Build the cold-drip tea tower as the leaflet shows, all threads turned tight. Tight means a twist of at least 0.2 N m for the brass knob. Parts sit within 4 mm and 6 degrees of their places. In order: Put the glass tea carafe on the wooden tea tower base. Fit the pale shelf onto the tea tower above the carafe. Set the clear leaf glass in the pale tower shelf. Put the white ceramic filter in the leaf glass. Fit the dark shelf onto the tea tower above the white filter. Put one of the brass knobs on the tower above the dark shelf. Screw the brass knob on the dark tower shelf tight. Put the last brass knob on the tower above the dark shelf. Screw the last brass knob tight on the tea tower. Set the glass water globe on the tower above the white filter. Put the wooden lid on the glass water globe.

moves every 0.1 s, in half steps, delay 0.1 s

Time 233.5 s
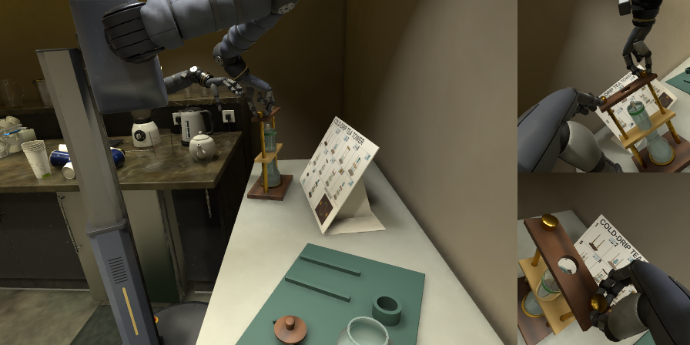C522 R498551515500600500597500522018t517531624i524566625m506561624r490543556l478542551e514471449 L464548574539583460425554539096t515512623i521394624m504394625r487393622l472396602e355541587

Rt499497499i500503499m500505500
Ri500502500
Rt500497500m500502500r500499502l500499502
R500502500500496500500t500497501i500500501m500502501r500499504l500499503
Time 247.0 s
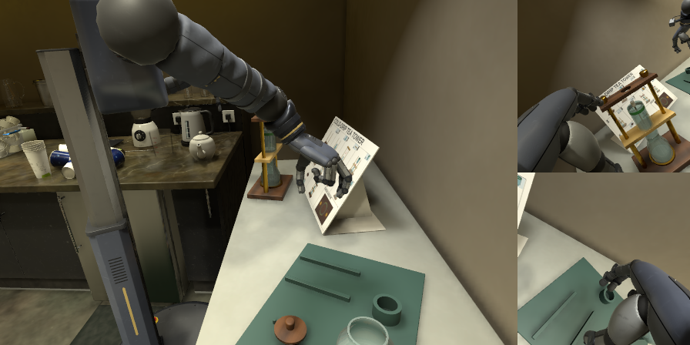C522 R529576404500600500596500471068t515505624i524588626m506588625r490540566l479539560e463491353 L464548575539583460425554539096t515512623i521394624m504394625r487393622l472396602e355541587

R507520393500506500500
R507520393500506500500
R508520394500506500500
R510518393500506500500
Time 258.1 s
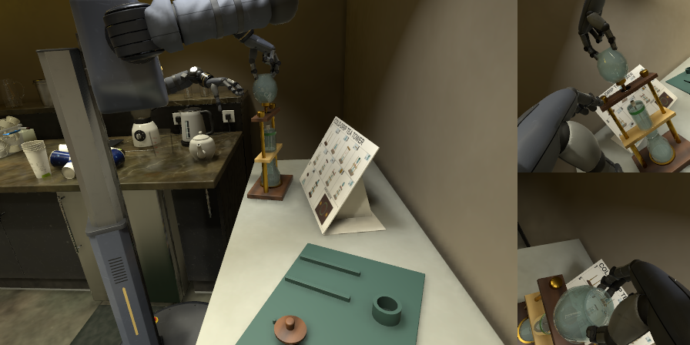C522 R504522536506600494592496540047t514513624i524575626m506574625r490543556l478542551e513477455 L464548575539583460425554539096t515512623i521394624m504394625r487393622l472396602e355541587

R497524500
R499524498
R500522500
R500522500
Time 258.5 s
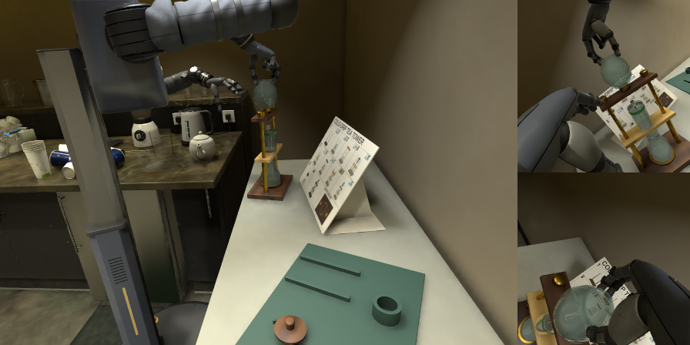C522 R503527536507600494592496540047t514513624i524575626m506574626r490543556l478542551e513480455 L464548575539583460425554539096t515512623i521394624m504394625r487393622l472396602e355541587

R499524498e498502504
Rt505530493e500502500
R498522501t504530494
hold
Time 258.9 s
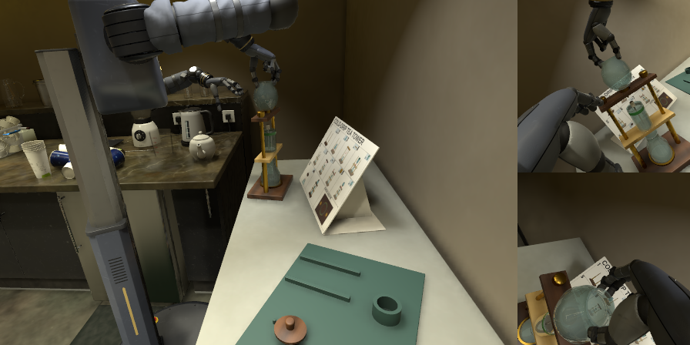C522 R504529535507600495592495539047t513513624i524575626m506575625r490543556l478542551e513480455 L464548574539583460425554539096t515512623i521394624m504394625r487393622l472396602e355541587

hold
R497514502
R497506502499498506500
R498498504
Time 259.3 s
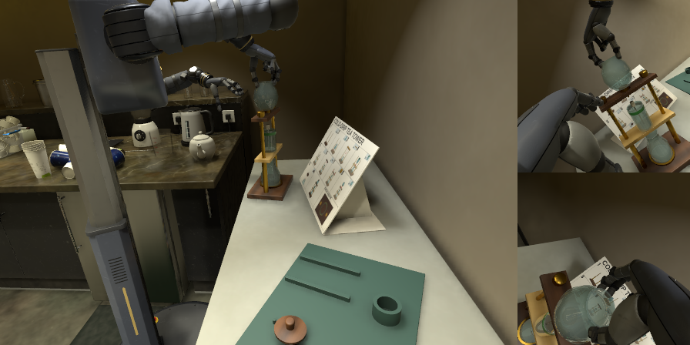C522 R504529535507600495592495540047t512513624i524575626m506575625r490543556l478542551e513480455 L464548574539583460425554539096t515512623i521394624m504394625r487393622l472396602e355542587

R497492502501500504500
hold
hold
hold
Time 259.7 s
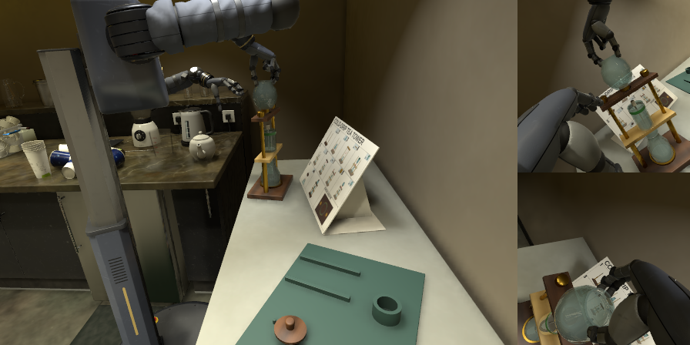C522 R503528536504600496592498540047t513513624i524575626m507575626r490543556l478542551e513480455 L465548575539583460425554539096t515512623i521394624m504394625r487393622l472396602e355542587

hold
hold
hold
hold
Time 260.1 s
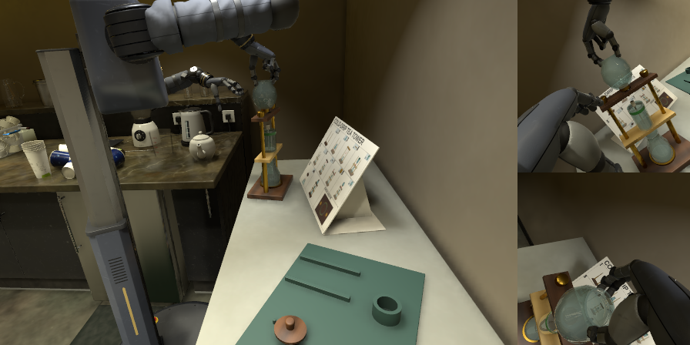C522 R503527536504600496592498540047t513513624i524575626m507575626r490543556l478542551e513480455 L464548575539583460425554539096t515512623i521394624m504394625r487393622l472396602e355541587

R500500497
hold
Rt502530493
hold
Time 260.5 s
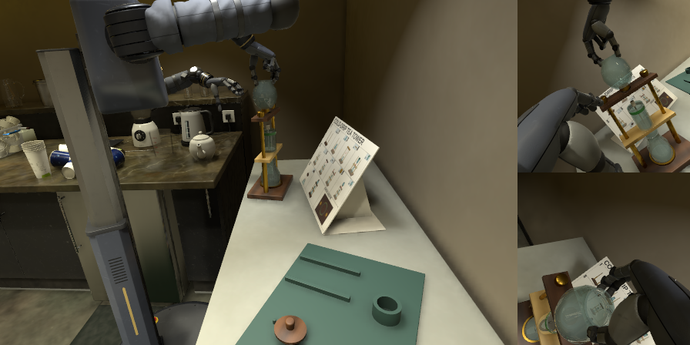C522 R503527536504600496592498540047t513513624i524575626m507575626r490543556l478542551e513480455 L464548575539583460425554539096t515512623i521394624m504394625r487393622l472396602e355541587

hold
R500504500499500498500
R500506500498500497500
R502506499498500497500
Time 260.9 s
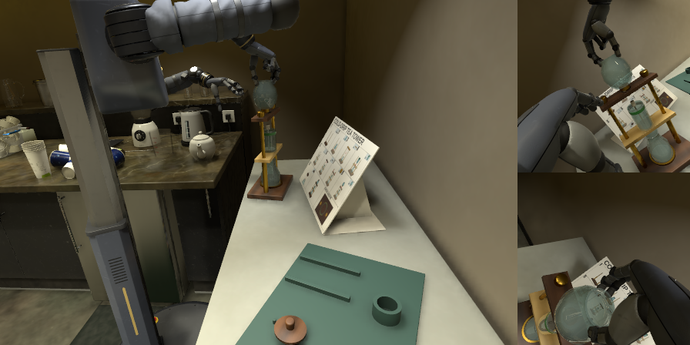C522 R503528536505600495592497540047t512513624i524575626m507575626r490543556l478542551e513480455 L465548575539583460425554539096t515512623i521394624m504394625r487393622l472396602e355541587

R502506499496502498500
hold
R500502500499500498500
R500502500
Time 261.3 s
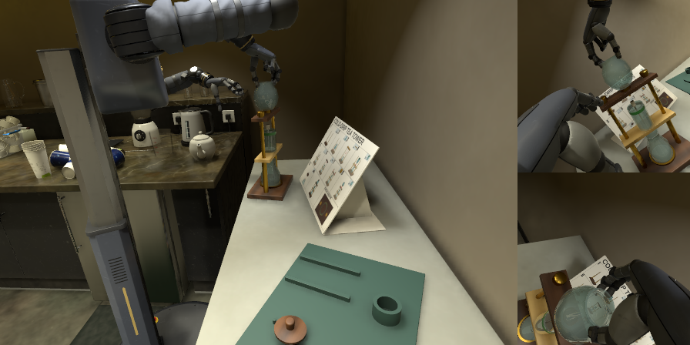C522 R504529536506600493592497539047t512513624i524575626m507575626r490543556l478542551e513480456 L464548575539583460425554539096t515512623i521394624m504394625r487393622l472396602e355541587

hold
R497500500
R497500500
hold
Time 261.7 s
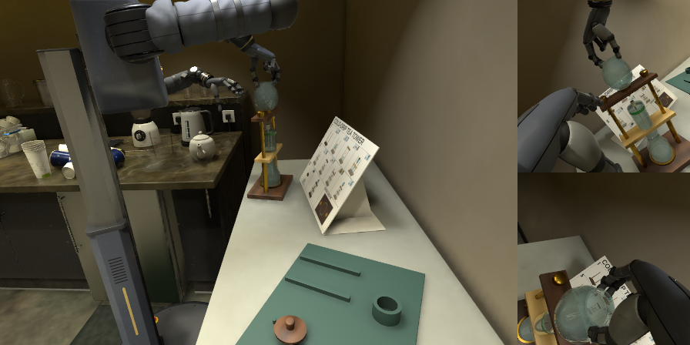C522 R504529536507599493592496539047t512513624i524575626m507575626r490543556l478542551e513480456 L464548575539583460425554539096t515512623i521394624m504394625r487393622l472396602e355541587

R500502497
hold
hold
R502500499
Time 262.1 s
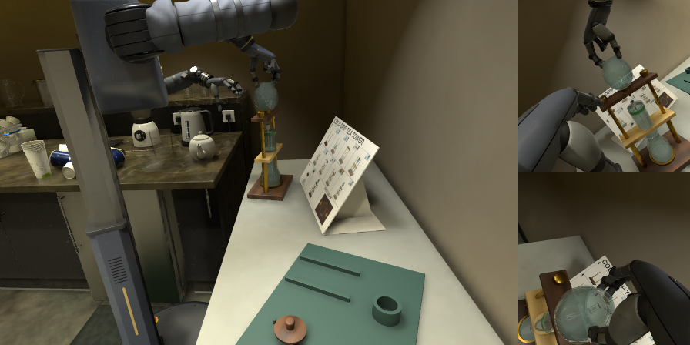C522 R504529536507599493592496539047t512513624i524575626m507575626r490543556l478542551e513480456 L464548575539583460425554539096t515512623i521394624m504394625r487393622l472396602e355541587

hold
R501500502
R500500503
R497500502
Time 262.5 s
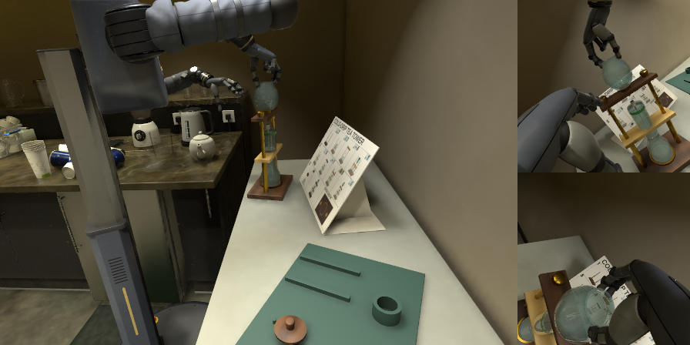C522 R504529536507599493592496539047t512513624i524575626m507575626r490543556l478542551e513480456 L464548575539583460425554539096t515512623i521394624m504394625r487393622l472396602e355541587

hold
R499506498
R499510498
R499510498
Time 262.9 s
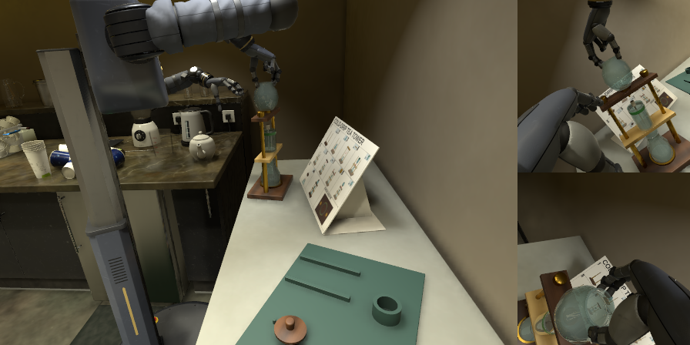C522 R504529536507599493592496539047t512513624i524575626m507575626r490543556l478542551e513480456 L464548575539583460425554539096t515512623i521394624m504394625r487393622l472396602e355541587

R499510498
R502512499
R502510499
hold
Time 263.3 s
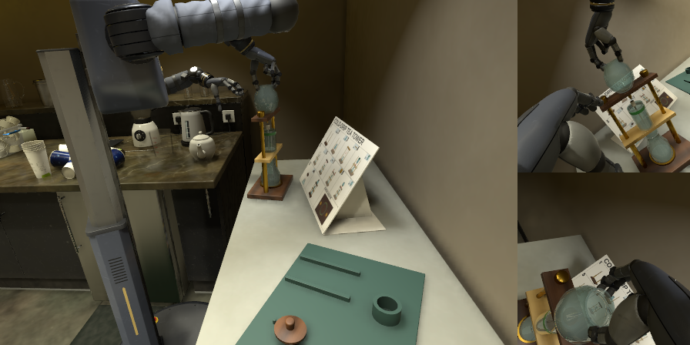C522 R504532536507599493592496539047t512513624i524575626m507575626r490543556l478542551e513481456 L464548575539583460425554539096t515512623i521394624m504394625r487393622l472396602e355541587

R499504498
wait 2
Rt502515498i499492499m500492498
Rt500499500i500499500m500499500
Rt500499500i500502500m500502500
Rt500498500i500503500m500503500
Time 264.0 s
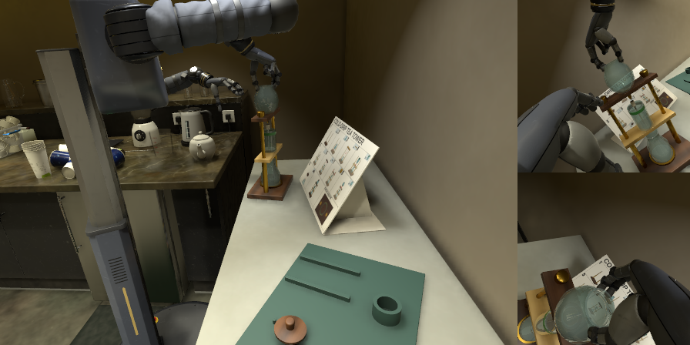C522 R504532536507599493592496539049t512511624i524576626m507575626r490543556l478542551e513482456 L464548575539583460425554539096t515512623i521394624m504394625r487393622l472396602e355541587

Rt500498500i500504500m500504500
Rt501494500i500508500m500508500r500499502l500499501
Rt502495500i499508500m500508500r500498504l501497503
Rt502498500r500499503l500498505
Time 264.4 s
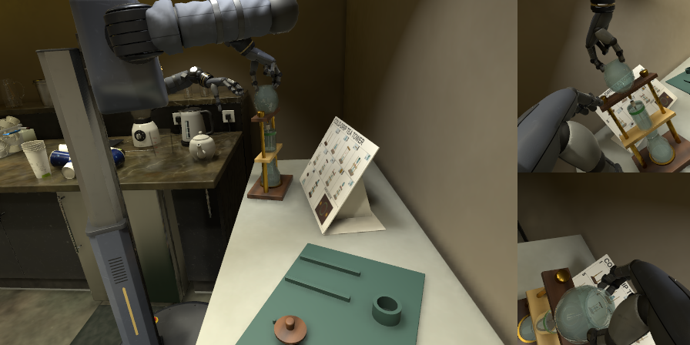C522 R504532536507599493592496539057t512508624i524581626m507580626r490543557l478542551e513482456 L464548575539583460425554539096t515512623i521394624m504394625r487393622l472396602e355541587

Rt502501500r500499506l500499503
Rr500499505l500500502
Rr500499505l501500502
hold
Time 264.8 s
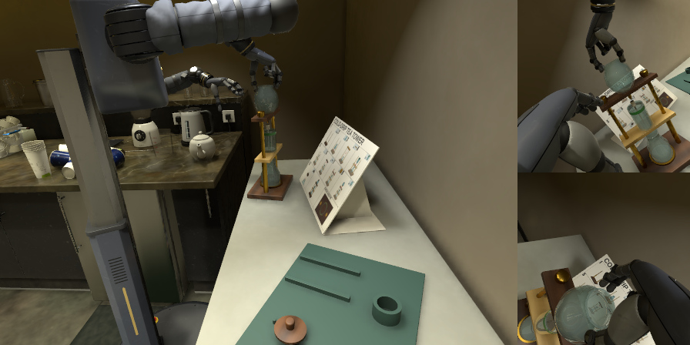C522 R504532536507599493592496539064t514507624i523586626m507586626r490540563l478539555e513482456 L464548575539583460425554539096t515512623i521394624m504394625r487393622l472396602e355541587

Rl500500502
Rl500500502
hold
R502490496l500500502
R504466489
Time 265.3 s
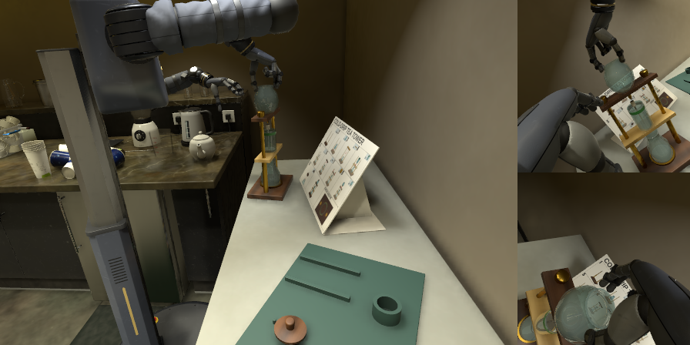C522 R504532536507599493592496539064t514507624i523586626m507586626r490540566l479539559e513482456 L464548575539583460425554539096t515512623i521394624m504394625r487393622l472396602e355541587

R512468473501504502500
R524498446501508502500e514496446
R533528423501510502500t501510501i500493500m500491500e518508422
R536544410501512502500t500512501i500489500m500488500e516520414
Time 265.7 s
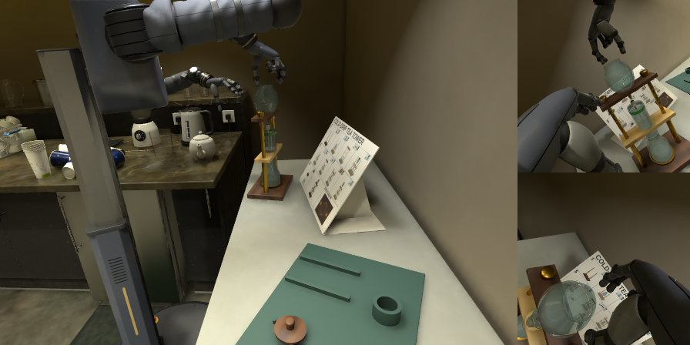C522 R507528528506600493593497536063t515507624i523586626m507586626r490540566l478539560e515480450 L464548575539583460425554539096t515512623i521394624m504394625r487393622l472396602e355541587

R534554407501512502500t500510500i500490499m500494499e510528413
R531558410501512502500t500503500i500495500m500496500e505530412
R528560412500512500500t500499500i500499500m500498500e501532410
R525562412500512500500t500504499i500497500m499495499r500500499l501500499e495528412
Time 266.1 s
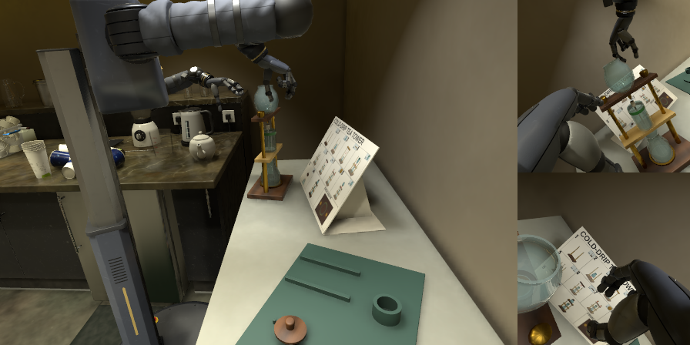C522 R515539508504600494596497527043t515518625i523575625m507576626r490540566l478539560e517485431 L465548575539583460425554539096t515512623i521394624m504394625r487393622l472396602e355541587

R524566410500512500500t500502500i500499500m500499500r500500501l501500500
R522566411500510500500t500501500
R519566411501510502500r500500501
R516568411501512502500e472522415
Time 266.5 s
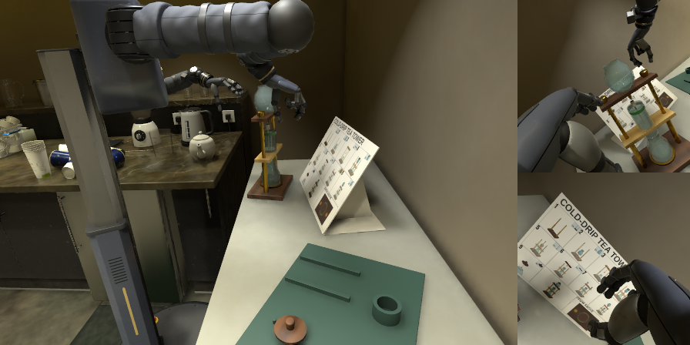C522 R520553489504600494598497520039t515520625i523574626m507574626r490540566l479539560e515492411 L464548575539583460425554539096t515512623i521394624m504394625r487393622l472396602e355542587

R514568410500512500500
R509566411500510500500
R505564409501510502500
R503562406503510500500
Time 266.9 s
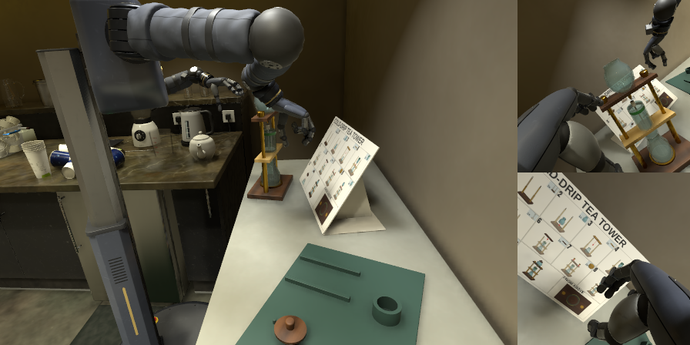C522 R523567469502600495599498511040t515519625i523574626m507574626r490540566l479539560e508498393 L464548575539583460425554539096t515512623i521394624m504394625r487393622l472396602e355541587

R500560403503510500500e446502425
R497556403500510500500
R495552402500510500500
R488548400501510502500
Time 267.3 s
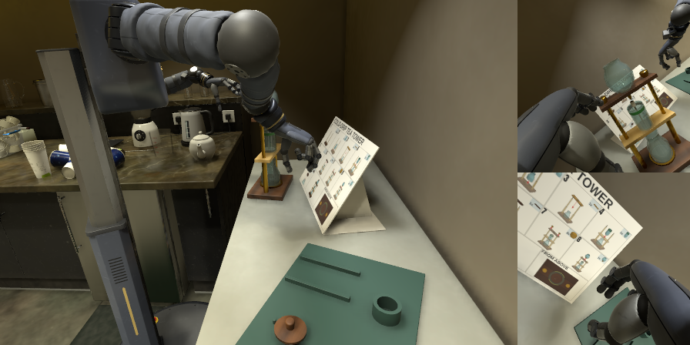C522 R522580448502600496600499504040t515519625i523574626m507574626r490540566l479539560e496499377 L464548575539583460425554539096t515512623i521394624m504394625r487393622l472396602e355541587

R485544397503510500500
R484540398502510499500
R482538397500510500500
R481536395500510500500
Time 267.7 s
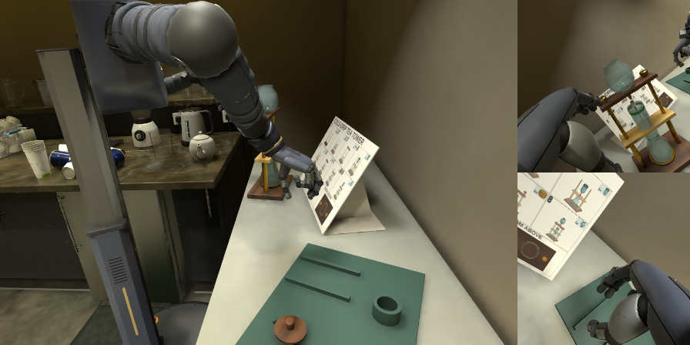C522 R519589426501600497600499496040t515519625i523574626m507574626r490540566l479539560e481497363 L464548575539583460425554539096t515512623i521394624m504394625r487393622l472396602e355541587

R480534396501510502500
R480532396503510500500
R478532395502510499500
R476534395500510500500
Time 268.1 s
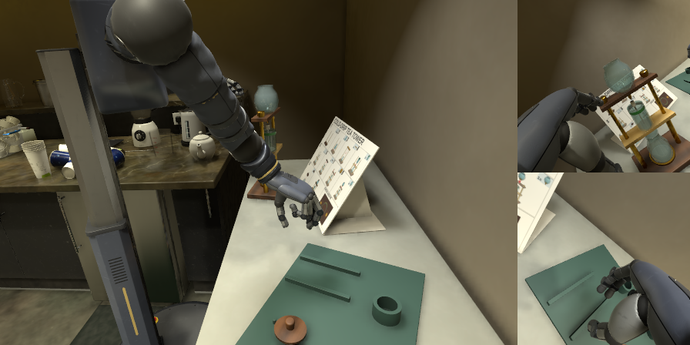C522 R515596403501600498599499489040t515519625i523574626m507574626r490540566l479539560e468492356 L464548575539583460425554539096t515512623i521394624m504394625r487393622l472396602e355541587

R477534396500510500500
R478534398501510502500
R478534398501510502500
R478536398502510499500
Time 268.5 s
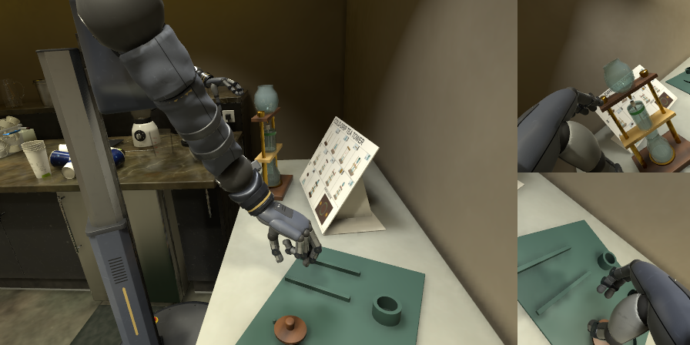C522 R510603380500600499598500481040t515519625i523574626m507574626r490540566l479539560e461487353 L464548575539583460425554539096t515512623i521394624m504394625r487393622l472396602e355541587

R481542411502508499500
R486548434500506500500
R493542462500504500500
R499522486
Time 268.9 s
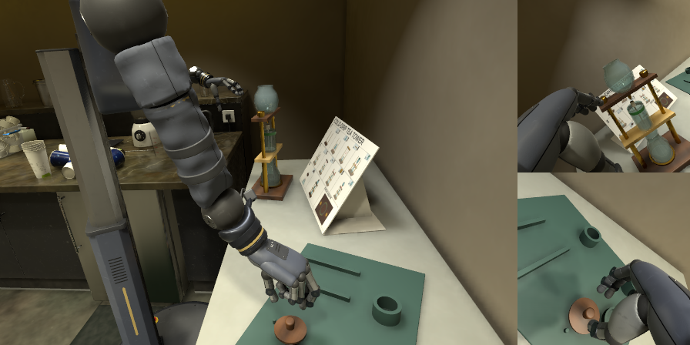C522 R506612363500600500597500476040t515519625i523574626m507574626r490540566l479539560e462489353 L464548575539583460425554539096t515512623i521394624m504394625r487393622l472396602e355541587

hold
hold
hold
hold
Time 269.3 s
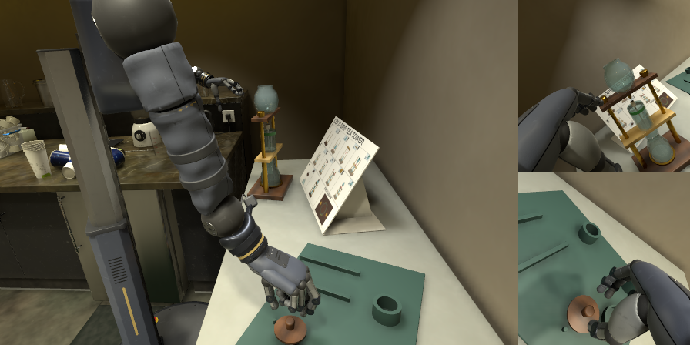C522 R506613362500600500597500476040t515519625i523574626m507574626r490540566l479539560e464490354 L464548575539583460425554539096t515512623i521394624m504394625r487393622l472396602e355541587

R500518497t500504500i500496500m500496500
R500532497t500506499i500497499m500497499r500500499l500500499
R502536499501500502500t500503500i500497500m500497500l499500500
R503532500t500506499i500497500m500497499l500500499
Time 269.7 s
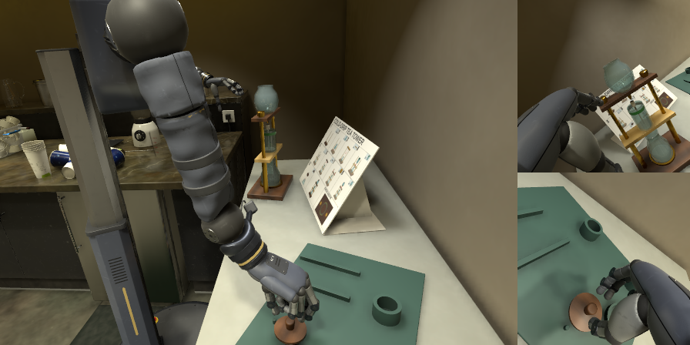C522 R506617362500600500597500476033t515523624i523571625m507571625r490540566l479539559e467492355 L464548575539583460425554539096t515512623i521394624m504394625r487393622l472396602e355541587

R500530500t500499500i500499500m500499500l500500501e517522512
R497528500t500499500r500500501e509522508
R497518500e504516505
R500508500m500501500e501502502
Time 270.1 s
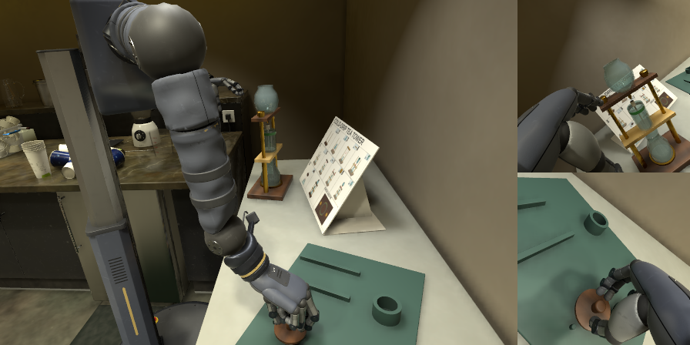C522 R506623362500600500597501476031t515524624i523570625m507570625r490540566l479539560e471498357 L464548575539583460425554539096t515512623i521394624m504394625r487393622l472396602e355542587

Rl500500499e497500500
Rt500503500i500497500m500496500
Rt500504500i500496500
Rt500504500m500495500
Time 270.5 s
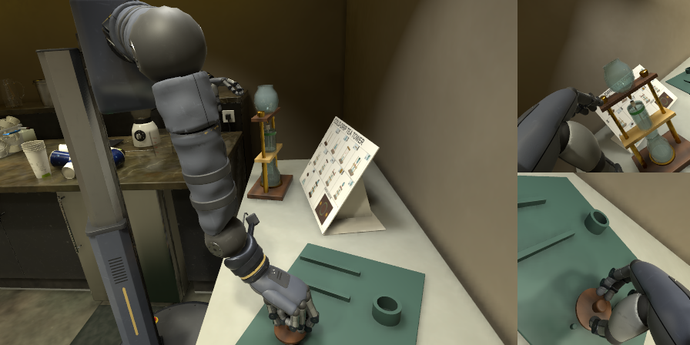C522 R506623362500600500597500476028t515525624i523568625m507568625r490540566l479539559e471498358 L464548575539583460425554539096t515512623i521394624m504394625r487393622l472396602e355541587

Rt500504500i500496500m500495500
Rt500503500i500496500m500495500
Rt500503500i500496500m500495500
Rt500503500i500496500m500495500
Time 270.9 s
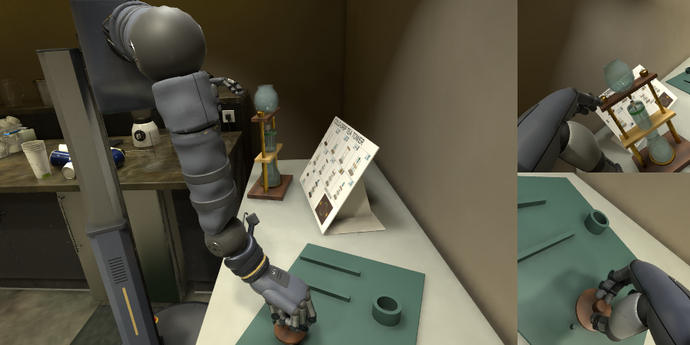C522 R506623362500600500597500476018t515530624i523563625m507562625r490540566l479539559e471498358 L464548575539583460425554539096t515512623i521394624m504394625r487393622l472396602e355541587

Rt500504500i500496500m500495500
Rt500499500i500496500m499500500
Ri500496500m500501500
Rt500506499i500499500m500497499r500500499
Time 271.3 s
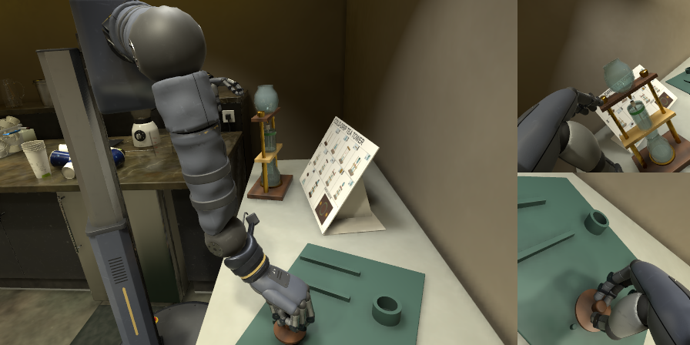C522 R507623362500600500597500476015t515530625i524559625m506559626r490540566l479539559e471498358 L464548575539583460425554539096t515512623i521394624m504394625r487393622l472396602e355541587

Rt501515496i499497498m500493497r500500497l500500498
Ri499497498l501500497
Rt501514496i499494498m499492497r500500497
Rt501514496i499492498r500500497l501501497
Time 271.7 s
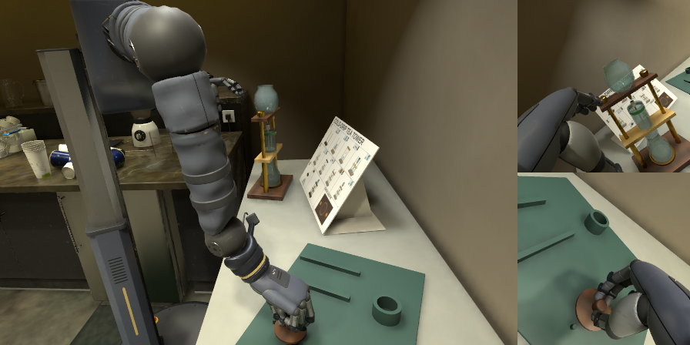C522 R507623362500600500597500476011t515533624i524560625m507558625r491540564l479539557e471498358 L464548575539583460425554539096t515512623i521394624m504394625r487393622l472396602e355541587

Rr500500497
Rt501515495i498492497m500493497r500500497l500500498
R500498500r500500497l500500498
R501476504t501516495i498492497l500500498
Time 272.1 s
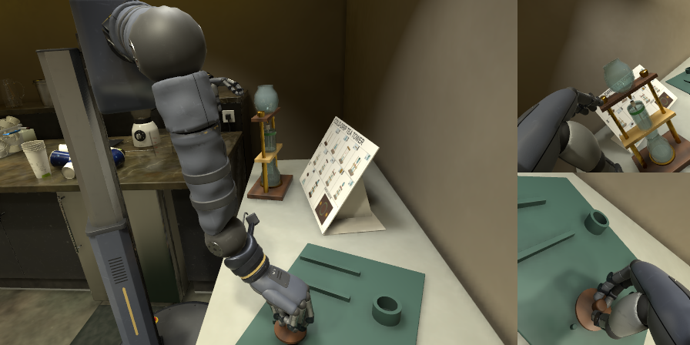C522 R506623362500600500597500476010t515533624i524559625m506557625r491540560l479540554e471498358 L464548575539583460425554539096t515512623i521394624m504394625r487393622l472396602e355541587

R503452513r499501498l500501498
R511446543500496500500i499491497m500492497r499501498
R518452575499492498500t502517494m500492496l500501499
R525458593499492498500r500501499l500501499
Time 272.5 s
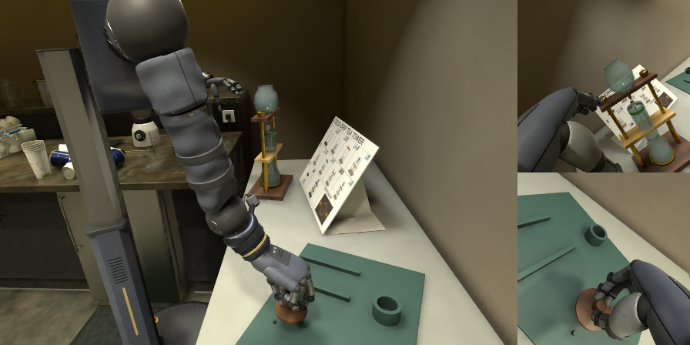C522 R508614368500600500597500478010t515533624i524559625m506557625r490540557l479541552e467492355 L464548574539583460425554539096t515512623i521394624m504394625r487393622l472396602e355541587

R527462596500492500500
R529464595500492500500t502519493i497490496m499491495r500502499
R529464595500490500500
R527462596500490500500
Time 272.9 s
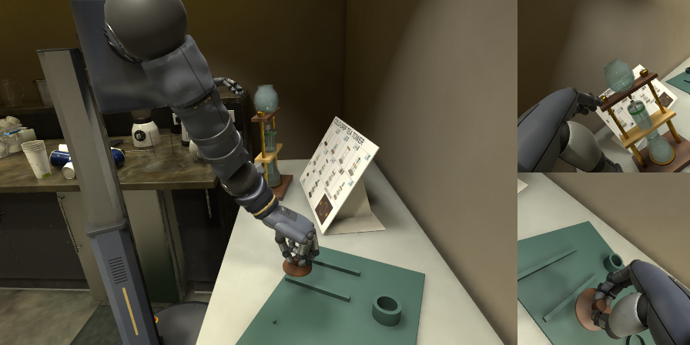C522 R514605389500600499599500483010t515533624i524559625m506557625r490542556l478542551e467490355 L465548575539583460425554539096t515512623i521394624m504394625r487393622l472396602e355541587

R526462594500492500500m499491496
R526460594500492500500
R525458593500490500500
R525454593500490500500
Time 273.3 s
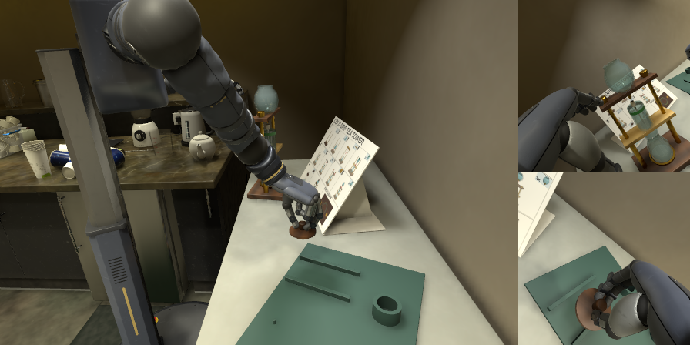C522 R519596410500600499600500490010t516534624i523560625m506557625r490542556l478542551e471493357 L464548575539583460425554539096t515512623i521394624m504394625r487393622l472396602e355541587

R523452591500492500500
R522450590500492500500
R519448589500492500500e545518531
R518446588500492500500e550514537
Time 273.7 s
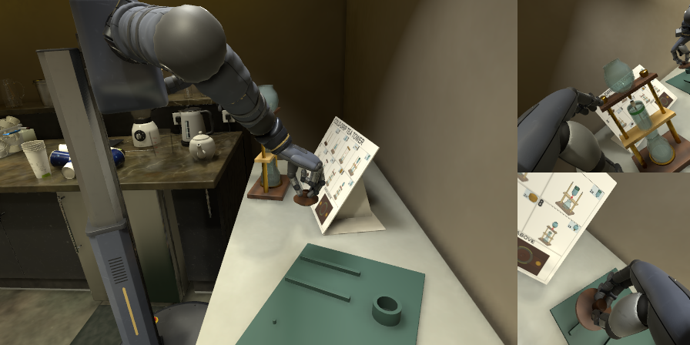C522 R524584429500600499600500497010t516534624i523560625m506557625r490542556l478542551e478498361 L464548575539583460425554539096t515512623i521394624m504394625r487393622l472396602e355541587

R516444589500490500500
R512442587500490500500
R510440584502492499500
R507438583502492499500
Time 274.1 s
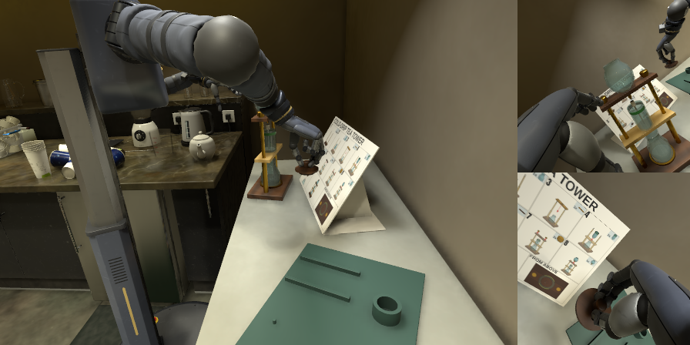C522 R527572449500600499600500504010t516534624i523560625m506557625r490542556l478542551e488501370 L464548575539583460425554539096t515512623i521394624m504394625r487393622l472396602e355541587

R504436583499490498500
R499434582499490498500t501518493i498488496e554494562
R496434582500490500500e552486566
R495434581500490500500e548486571
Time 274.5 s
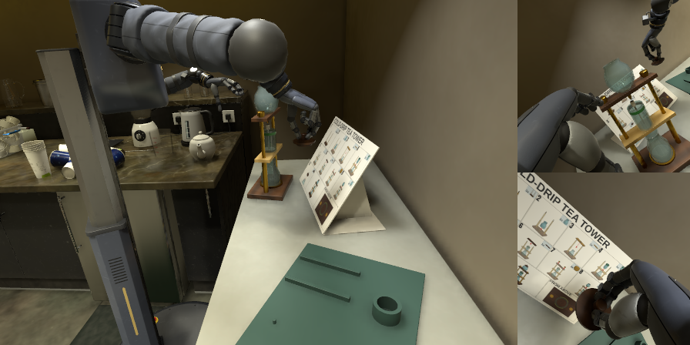C522 R527557467502600499599499511010t515534624i523560625m506557625r490542556l478542551e500502382 L464548575539583460425554539096t515512623i521394624m504394625r487393622l472396602e355541587

R492434580500490500500e546482571
R485434581500490500500
R482434580500490500500
R479436580500490500500
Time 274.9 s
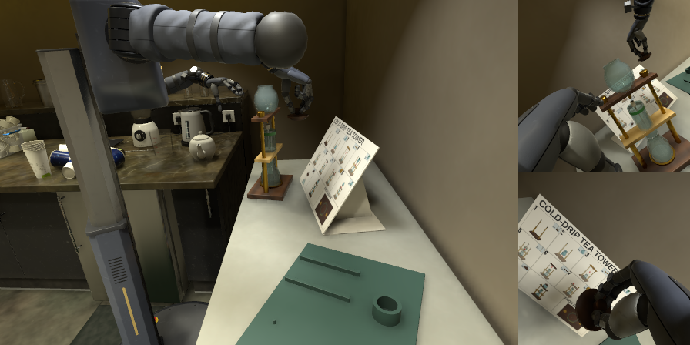C522 R525542484502600498598499518010t515533624i523559625m506557625r490542556l478542551e510498398 L464548575539583460425554539096t515512623i521394624m504394625r487393622l472396602e355541587

R475438581500490500500
R470442582500490500500e523466591
R469444583500490500500e517460593
R466448586500490500500e512462593 Le500500500
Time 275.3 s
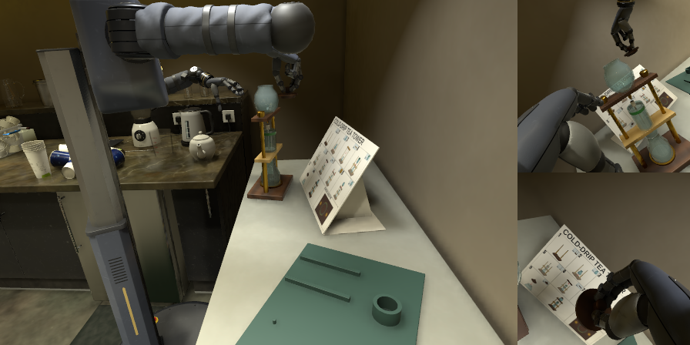C522 R519529502502600498597499526010t515533624i523559625m506557625r490542556l478542551e516493416 L465548575539583460425554539096t515512623i521394624m504394625r487393622l472396602e355541587

R461454587500488500500e503448592
R457462587500488500500e496448592
R455470589502490499500e490460591
R456484586502490499500
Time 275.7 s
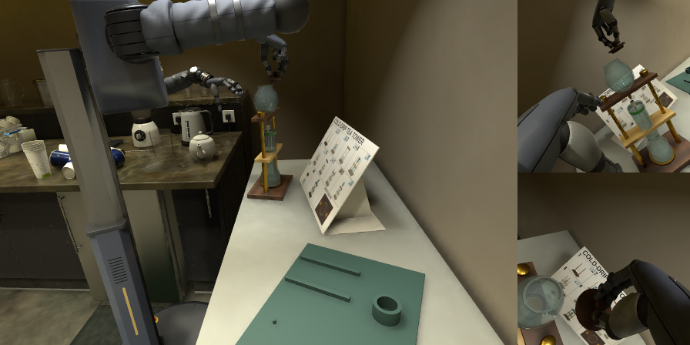C522 R510519521502600498594499533010t515533624i523559625m506557625r490542556l478542551e517483437 L464548575539583460425554539096t515512623i521394624m504394625r487393622l472396602e355542587

R459498578502490499500e484480576
R472518552500494500500e487480548
R489532524500496500500e493494523
R497526505e498502507
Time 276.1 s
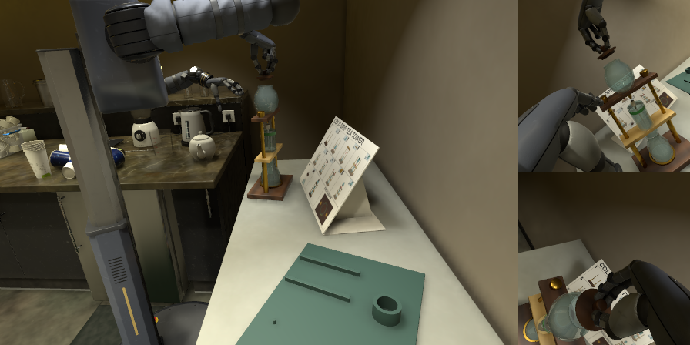C522 R503520535503600498592498539010t515533624i523559625m506557625r490542556l478542551e514478453 L464548575539583460425554539096t515512623i521394624m504394625r487393622l472396602e355541587

hold
R500502497
hold
hold
